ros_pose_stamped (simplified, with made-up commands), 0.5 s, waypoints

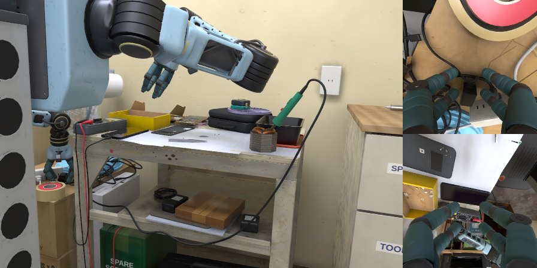R 435 -97 762, -7 45 -89, -99 -15 0, 28, tips 19 -22 131, 19 22 131, -19 21 131, -19 -22 131. L 492 281 425, 14 10 -99, -56 83 0, 34, tips 18 25 131, 19 -25 131, -19 -25 131, -19 25 131. Base. Camera -526 -528 841, 94 27 -19, 28 -96 3
right_pose: {position: {x: 0.4351, y: -0.0967, z: 0.7620}, orientation: {x: -0.737, y: 0.633, z: 0.179, w: 0.154}}
right_gripper: {position: 0.0275}
right_thumb: {thumb_x: 0.0185, thumb_y: -0.0221, thumb_z: 0.1309}
right_index: {index_x: 0.0186, index_y: 0.0217, index_z: 0.1308}
right_middle: {middle_x: -0.0186, middle_y: 0.0214, middle_z: 0.1307}
right_ring: {ring_x: -0.0186, ring_y: -0.0218, ring_z: 0.1309}
left_pose: {position: {x: 0.4916, y: 0.2811, z: 0.4250}, orientation: {x: -0.289, y: 0.953, z: 0.025, w: 0.082}}
left_gripper: {position: 0.0335}
left_thumb: {thumb_x: 0.0184, thumb_y: 0.0249, thumb_z: 0.1312}
left_index: {index_x: 0.0186, index_y: -0.0248, index_z: 0.1312}
left_middle: {middle_x: -0.0186, middle_y: -0.0248, middle_z: 0.1309}
left_ring: {ring_x: -0.0186, ring_y: 0.0246, ring_z: 0.1310}
base: {forward: 0.0000, left: 0.0000, turn_left: 0.000}

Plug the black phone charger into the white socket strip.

right_gripper: {position: 0.0278}
right_thumb: {thumb_x: 0.0185, thumb_y: -0.0222, thumb_z: 0.1309}
right_middle: {middle_x: -0.0186, middle_y: 0.0218, middle_z: 0.1303}
right_ring: {ring_x: -0.0186, ring_y: -0.0213, ring_z: 0.1310}
left_pose: {position: {x: 0.4904, y: 0.2841, z: 0.4269}, orientation: {x: -0.220, y: 0.975, z: 0.011, w: 0.042}}
left_gripper: {position: 0.0332}
left_index: {index_x: 0.0186, index_y: -0.0250, index_z: 0.1313}
left_middle: {middle_x: -0.0186, middle_y: -0.0243, middle_z: 0.1313}
left_ring: {ring_x: -0.0186, ring_y: 0.0242, ring_z: 0.1314}
base: {forward: 0.0000, left: 0.0001, turn_left: 0.000}
